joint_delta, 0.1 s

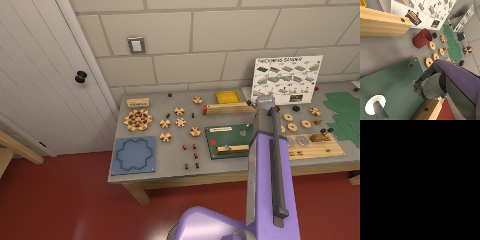R joints -1 83 110 -26 -74 44, 663 -60 68, -31 -1 -95, 71 -67 -22, 0, tips 15 42 122, 16 63 122, 7 36 81, -8 29 69, -17 31 62. Torso joints 699. Base. Camera 27 196 831, 57 20 -80, 33 -94 0

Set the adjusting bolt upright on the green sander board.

R545497470627607412500t499508497i500496499m500498498r500500499l501500501 B500500500
